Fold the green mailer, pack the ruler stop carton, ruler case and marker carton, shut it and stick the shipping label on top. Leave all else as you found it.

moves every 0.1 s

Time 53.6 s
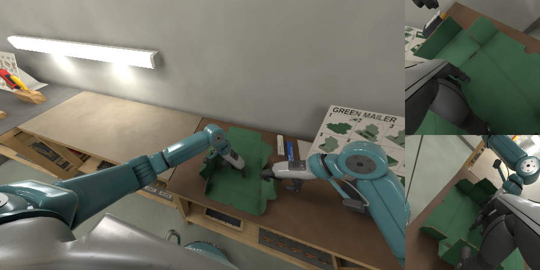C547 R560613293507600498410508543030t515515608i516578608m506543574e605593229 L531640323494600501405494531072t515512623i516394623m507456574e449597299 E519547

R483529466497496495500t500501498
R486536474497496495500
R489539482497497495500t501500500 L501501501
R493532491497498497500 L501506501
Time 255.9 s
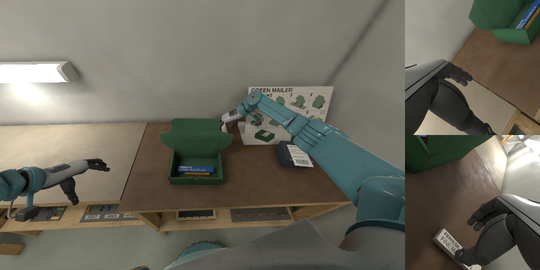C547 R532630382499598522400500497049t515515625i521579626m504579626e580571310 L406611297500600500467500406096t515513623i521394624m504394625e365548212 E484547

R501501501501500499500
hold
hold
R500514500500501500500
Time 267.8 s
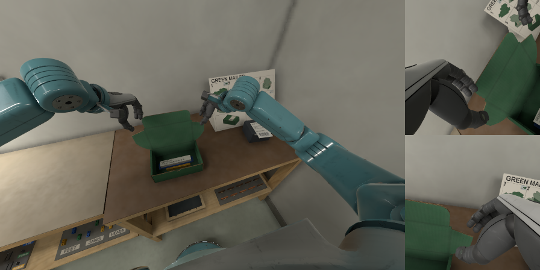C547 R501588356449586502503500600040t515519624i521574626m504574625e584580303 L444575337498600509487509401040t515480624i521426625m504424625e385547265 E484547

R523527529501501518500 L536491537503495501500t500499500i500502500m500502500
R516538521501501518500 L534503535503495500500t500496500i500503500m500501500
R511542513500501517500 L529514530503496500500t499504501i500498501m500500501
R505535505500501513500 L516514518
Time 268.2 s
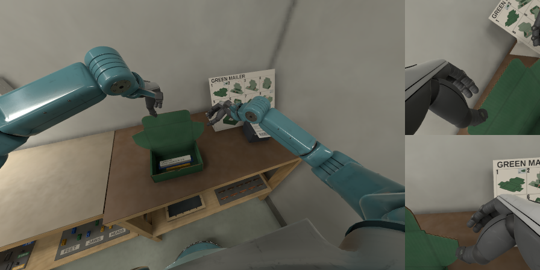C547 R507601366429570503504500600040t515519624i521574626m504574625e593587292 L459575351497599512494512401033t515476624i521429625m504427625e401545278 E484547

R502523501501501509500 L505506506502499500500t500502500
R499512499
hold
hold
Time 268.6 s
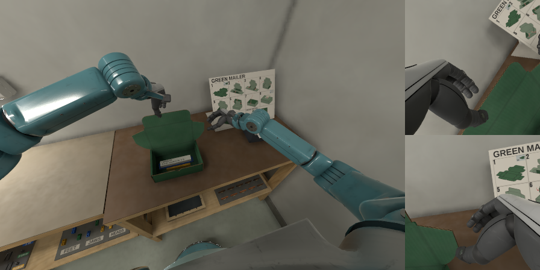C547 R508607366423564504505500600040t515519624i521574626m504574625e594590288 L460577353496599514495514401035t515478624i521429626m505428626e403546279 E484547

hold
R500500500 L500511501499500500500t500498500i500504500m500503500
L500522501t500496500i500506500m500506500
L500526501i500506500
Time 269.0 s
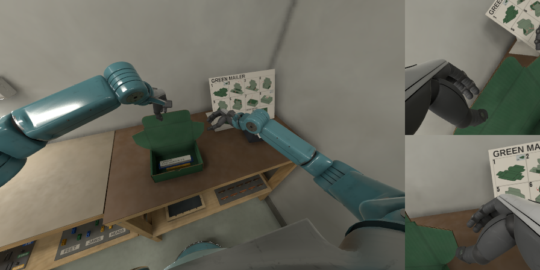C547 R508607366424564504505500600040t515519624i521574626m504574625e593590288 L460583353496599513495513401029t515476624i521433626m505432626e403549279 E484547

L499520501t500496501i500506500m500506500
L500512500t500497501i500506500m500506500
Lt500496500i500506500m500506500
Lt500494500i500506500m500506500
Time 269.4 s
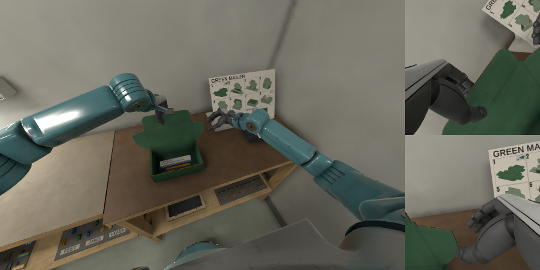C547 R508607366424564504505500600040t515519624i521574626m504574625e593590288 L460587354496599513495513401018t515472625i521440626m505438626e403552278 E484547

Lt500494500i500506500m500506500
Lt500495500i500506500m500506500
Lt500494500i500507500m500506500
Lt500494499i500506499m500506499
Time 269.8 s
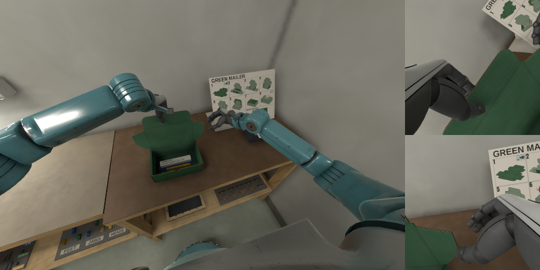C547 R508607366424564504505500600040t515519624i521574626m504574625e593590288 L460587353496599513495513401005t515465625i521446627m505446626e403552278 E484547

Lt500494499m500505499
Lt500495498i500506498m500502499
Lt501484494i499513495m500504498
L500501498505500501500t503474489i498520491m500506496
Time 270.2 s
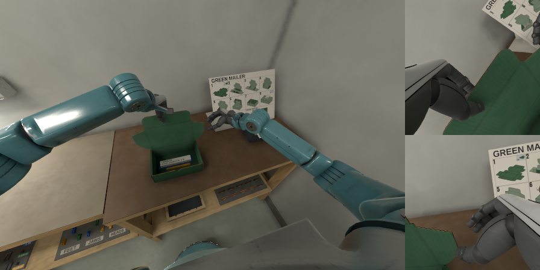C547 R508607366424564504505500600040t515519624i521574626m504574625e593590288 L460587353496599514495514401000t516463624i522447626m505450624e403552278 E484547

L501501496511500503500t503471487i497522490m500507496
L501502494513501504500i497523489e492505494
L501502494513501504500
L501503495514500504500
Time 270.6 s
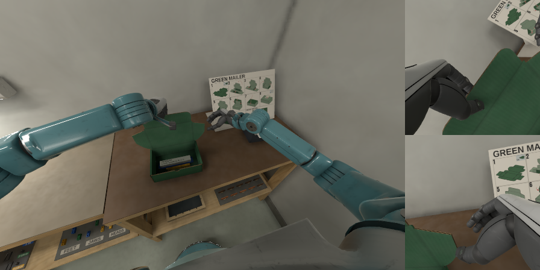C547 R508607366424564504505500600040t515519624i521574626m504574625e593590288 L460587352491594533493532405000t516461624i522448626m504451623e400554276 E484547

R500500500 L501504495514500504500
L501505494513500504500
L501505494513500504500
L501506494513501504500
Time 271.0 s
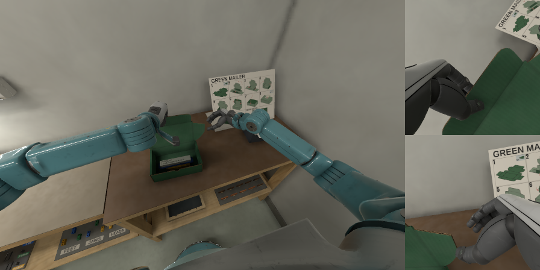C547 R508607366424564504505500600040t515519624i521574626m504574625e593590288 L461588350487585550492550414000t516461624i522448626m504451623e398560274 E484547

L501507495512501504500
L501507495511500504500e500510496
L502508495512500504500e501511496
L502511494514500504500t501474488m501507496e502516494
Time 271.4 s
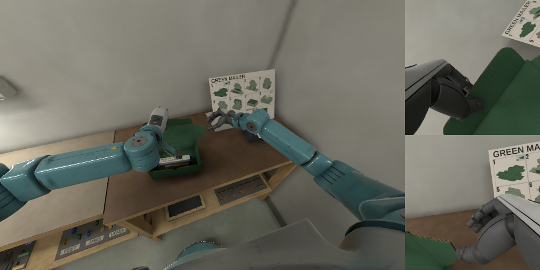C547 R508607366424564504505500600040t515519624i521574626m504574625e593590288 L462589348483574565489564424000t516461624i522448626m504450624e398564272 E484547

L502513492516500505500e503519493
L502516492517500506500e504520493
L502518494516500506500
L501520496514500505500
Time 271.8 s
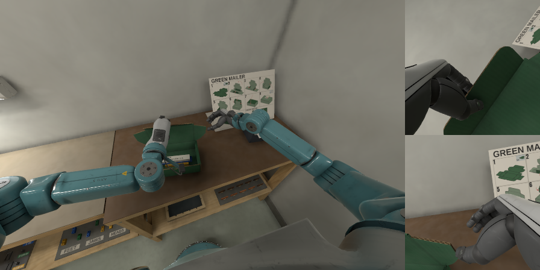C547 R508607366424564504505500600040t515519624i521574626m504574625e593590288 L462591345479554581485580443000t516460623i522447626m505450624e399572269 E484547

L501520497512500505500t503474487m500507496
L501517500506500503500
L500512502501500502500
hold
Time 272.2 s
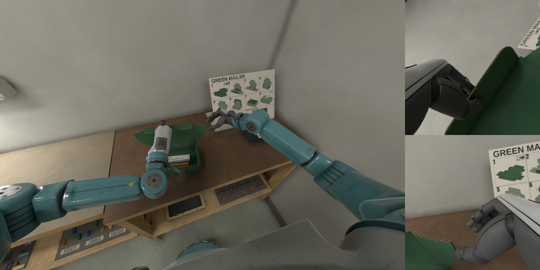C547 R508607366424564504505500600040t515519624i521574626m504574625e594590288 L462593344477544587482586451000t516460623i522447626m505450624e401576268 E484547

hold
L500509501501500502500t501480491i498518492m500505497
L500510500505500503500t500493498i499506498m500502499
L500514499506500503500t500501500i500499500m500499500
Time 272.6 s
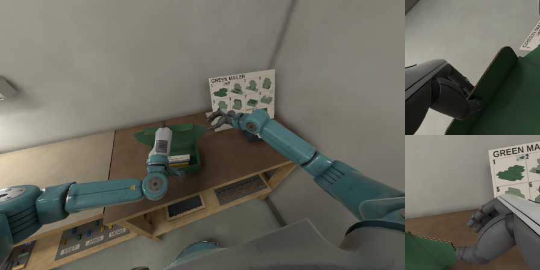C547 R508607366424564504505500600040t515519624i521574626m504574625e593590288 L462594344477538589480588457000t516460624i521445627m505449624e401577267 E484547

L500517499505500502500t500502500i501499500m500499500
L500520497t500502500i501499500m500499500e506507499
L500519496500499501500t500503500i500500499m500499499
L500519497t500506500i500497499m500496499
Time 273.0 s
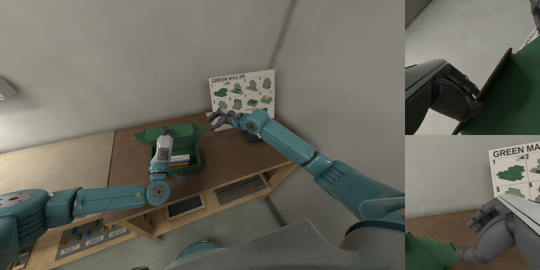C547 R508607366424564504505500600040t515519624i521574626m504574625e593590288 L462599342476533591479590461009t517464624i522439628m505443626e403580266 E484547

L500518499t499513500i499491498m500491498
L499517501t499519500i499489496m500485499
L499514502t499518500i499486495m500486498
L500507499494500499500t499508500i500490496m499486499
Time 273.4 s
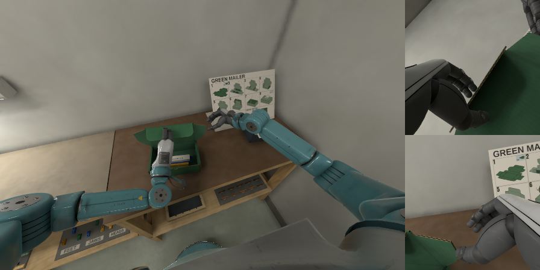C547 R508607366424564504505500600040t515519624i521574626m504574625e593590288 L462604341476535591479589460044t515483624i520422624m504425624e404583265 E484547

L500499496491500498500t499500500m499491499
L501491494488500498500t500497500i501500499
L501486493486500497500i501504501m500501501
L502483493486500496500i501506501m500506501e490485504
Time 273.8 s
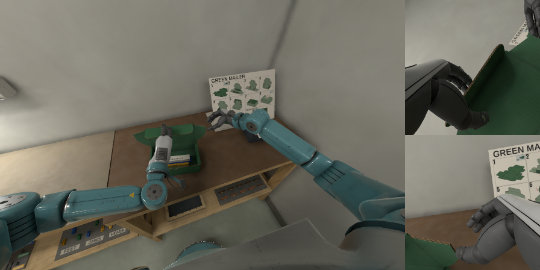C547 R508607366424564504505500600040t515519624i521574626m504574625e594590288 L463600338478551583483582445047t515481624i521418623m504419624e401580264 E484547

L502480493486500496500i501507502m500507502
L503476490486500497500i501507501
L502474488487500496500i500506501
L497476493490500491500i500505501
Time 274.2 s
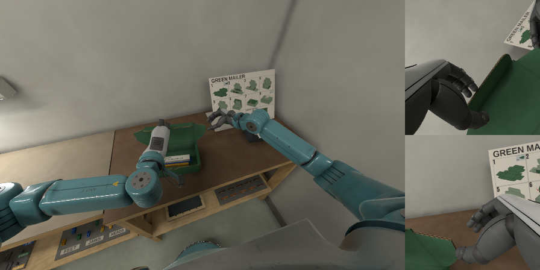C547 R508607366424564504505500600040t515519624i521574626m504574625e593590288 L464591333482568571488571430040t515481624i522426625m504426626e398574266 E484547

L489480499493498487500i499501501e487488496
L482486503494497484500
L477493505495498484500
L474500505495498484500
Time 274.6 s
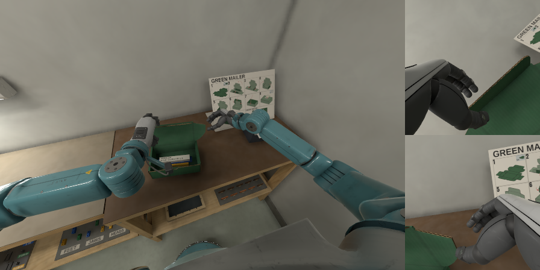C547 R508607366424564504505500600040t515519624i521574626m504574625e593590288 L456586335496576565506565424040t515481624i521426625m504426626e390570262 E484547

L474503505495498484500
L475505505495498483500
L475507505494497484500e482495480
L475508505494497484500e483494480
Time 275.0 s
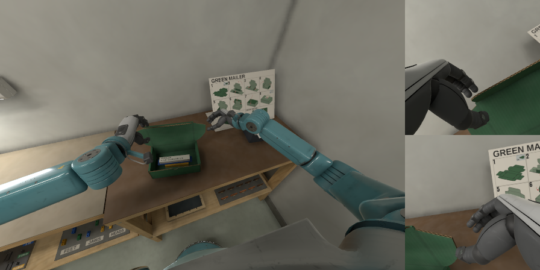C547 R508607366424564504505500600040t515519624i521574626m504574625e594590288 L446589336513580558523554419040t515481624i521426625m504426626e382568253 E484547

L475508505495498484500e485495479
L475509504495498484500e486496479
L476510504495498484500e488496481
L476511505495497484500
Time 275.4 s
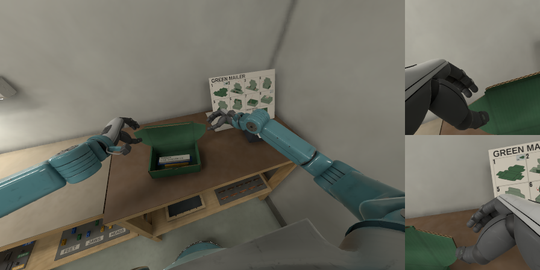C547 R508607366424564504505500600040t515519624i521574626m504574625e594590288 L436593338531580552537540416040t515481624i521426625m504426626e376566245 E484547

L476512504494497484500
L477512504494498484500
L478513504495498483500
L479514504495498484500
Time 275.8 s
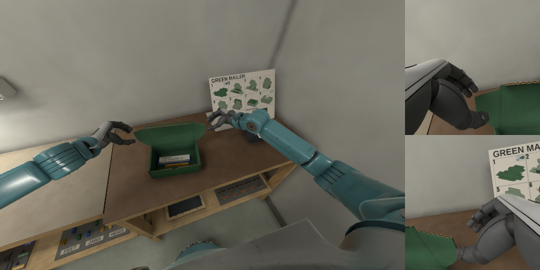C547 R508607366424564504505500600040t515519624i521574626m504574625e594590288 L427598340548574547548522415040t515481624i521426625m504426626e373565238 E484547

L479516503494498484500
L481518503494497484500
L484519503495497485500
L490516502497498488500
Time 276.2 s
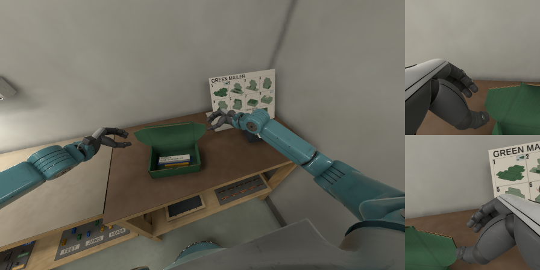C547 R508607366424564504505500600040t515519624i521574626m504574625e594590288 L420605341562565543554504416040t515481624i521426625m504426626e372565235 E484547

L495511501498499492500
L498505500
hold
L500500500
hold
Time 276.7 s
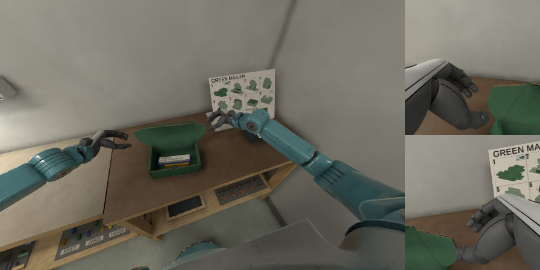C547 R508607366424564504505500600040t515519624i521574626m504574625e594590288 L420607341565562543555500416040t515481624i521426625m504426626e372566235 E484547

R500500499500501500500t500503500i500495499m500498500 L500500503500501500500t500498500i500503500m500504499
R502499492500506501500t500505500i500493499m500496500 L500500515499506500500t500496500i500505500m500506499
R502498486500511502500t500505500 L501499527499511500500m500506500e504474534
R493499489500509501500t500505500i500495500m500496500 L509497524500508501500t500496500i500505500m500505500e506481529
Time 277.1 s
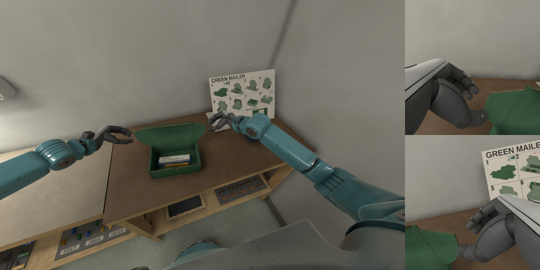C547 R508606363423563512515500599031t515523625i521567625m504570625e593593284 L420607348569563536546500411031t515477624i521431625m504431625e373561242 E484547

R482500494t500505500i500496500m500496500 L517497512t500497500i500505500m500504500
R478500496t500505500i500496500m500496500 L520500504500500500500t500497500i500505500m500505500
R481500497t500505500i500496500m500496500 L517500502t500497500i500505500m500505500
R490500498t500505500i500496500m500496500 L511500502t500496500i500505500m500505500
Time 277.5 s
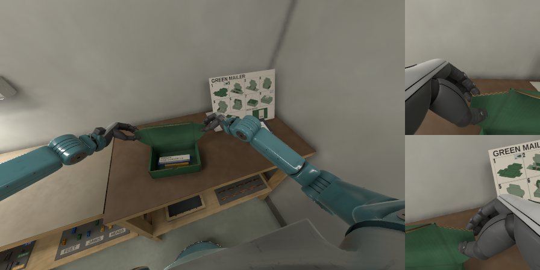C547 R500606361424563513516500599020t516529625i521563625m504566625e586597284 L428607350569563535545500411022t516474624i521437625m504437625e376563247 E484547

R497500499t500505500i500496500m500496500 Li500505500m500505500
Rt500505500i500496500m500496500 Lt500496500i500505500m500505500
R500500500t500505500i500496500m500496500 Lt500496500i500505500m500505500
Rt499505500i501496500m500496500 Lt500496500i500506500m500505500
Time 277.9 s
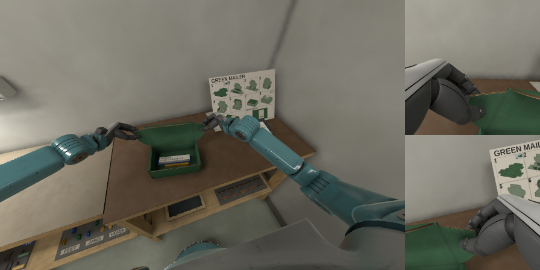C547 R500606361424563513516500599010t516534625i521558625m504561625e586598284 L429606351569563535545500411012t516470624i521443626m504443625e376563247 E484547

Rt499505500i500495500m500496500 Lt499496500i500506500m500505500
Rt500505500i500495500m500496500 Lt499496500i500506500m500505500
Rt500505500i500495500m500495500 Lt500496500m500505500
Rt500501499i500496500m500495500 Lt500495500
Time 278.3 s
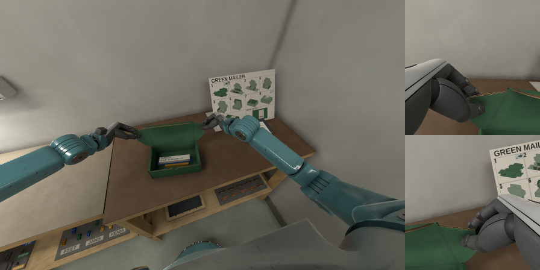C547 R500606361424563513516500599002t515538625i521553626m504557626e586598284 L429606351569563535545500411003t515466624i521449626m504447626e376563247 E484547

R500500500500501501500t500505498i500498499m500499499 L501500499t500499500i500503499m500501499
R499500497500505500500t501513495i499494497m500498498 L503500497500496500500t501493498i500506498m501503498
R497500495500509500500t502521492i499490495m500496497 L504501495500491500500t502486495i499511496m501506497
R497500492500513500500t503521492i499489495m500494497e484513489 L505501494500486500500t502481493i499513494m501508496
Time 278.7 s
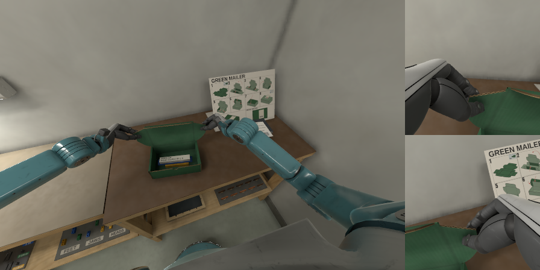C547 R500606360425563520525500597000t514541624i521552625m504557625e583600282 L429607349566563541553500415000t515464624i521451625m504448626e377567245 E484547

R496501490500516500500t503519493i499488495 L507500493500484500500
R495501488500517500500t503518493m501493497 L509500491500484500500t502482493i498512494m500509496
R494501487500516501500t504517493 L511500490500484499500i496511495
R492501486500516501500m501492496 L513500490500483499500t503482494
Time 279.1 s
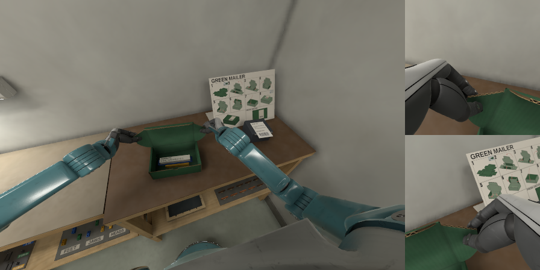C547 R499607356432563538548500588000t514542624i520553625m504558625e574607276 L431607346554564556572500430000t513462623i518451625m503447626e380576242 E484547

R490501486500516500500 L515501490500483499500t505483494i501513495
R487500486500516500500e467509490 L516501491500484499500e517518510
R486501487499516500500e471505497 L517501493500484500500i502515494e520517513
R486501489499515501500i500485493m500495498e475501503 L517501495500485500500e523517515
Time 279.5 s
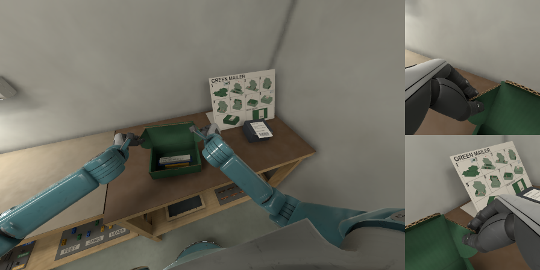C547 R496607352443563553568500573000t516542624i520554626m505554624e562611272 L435607342538563567587500450000t515463624i518450625m503451625e387583245 E484547

R487501491500514500500e478498507 L517501495500486500500t502482493i499514494m501505497e524516515
R487501493500513500500i499486494m500497499e478496509 L515501497500486500500e524514515
R486500494500512500500e476497506 L515501498500488499500e525512516
R487500495500510500500e475497502 L515501500500490499500m501502499e522509514
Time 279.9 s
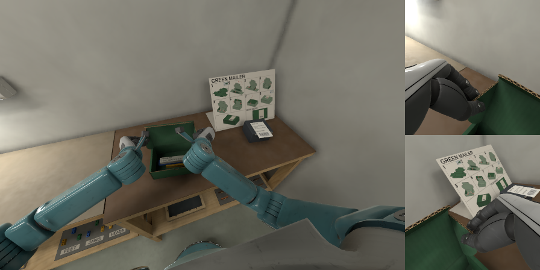C547 R492607349455563563581500558000t517541624i520556626m505553623e553610274 L439607341525563574595500469000t517464624i521450625m504452624e396589251 E484547

R489501496500508500500t499517493m500499500e480498499 L513501500500492500500
R493504493502504502500 L510503496503496499500
R496507488505500504500 L508507490506500498500t499481493
R498511484506498505500 L508511486508502498500
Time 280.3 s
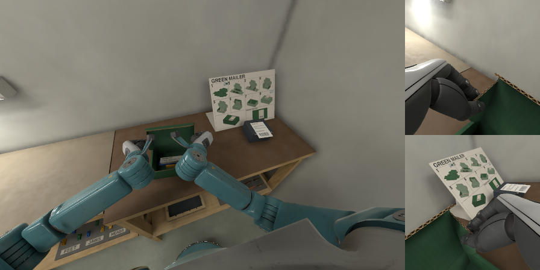C547 R492608347458558570585499552000t517541624i520556626m504554624e549611272 L441608339520558579597500476000t517464624i522450625m505452624e401592251 E484547

R499514483507498505500 L508513485509502497500
R499516484508498506500 L507516485509502497500
R499519484508498506500 L507519486510502497500
R500521485508497506500 L506521487510503497500
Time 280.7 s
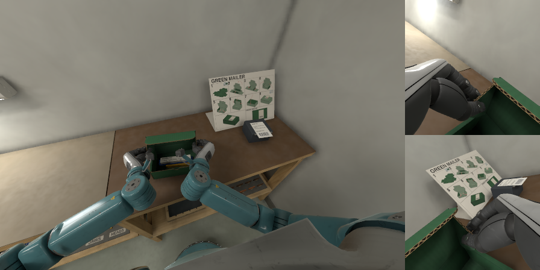C547 R493613341453544577585499552000t516541624i520557626m504555625e556613264 L442614333521544587597501476000t517464624i522450625m505451625e399597243 E484547

R500523487507497506500e518503488 L505523488509503497500e503514474
R499523490506497505500t500516493i499483493e515502492 L505523491508503497500e508516473
R498521493505498504500 L505521493506502497500e510515477
R497514496503498503500 L504514497503502498500e506508487
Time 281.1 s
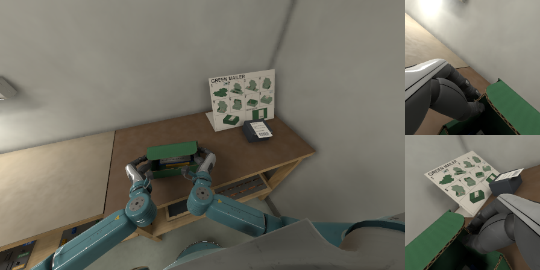C547 R493620337450532580585499553000t515541624i519556626m504555625e562614260 L442620329524532592597500475000t515465624i522451625m505450625e402603233 E484547

hold
L503504502
hold
Lt500485495i498511496m500503499
L505504501t500495499i499503499m500501500
L506504500t500501500i500499500m500499500e505504496
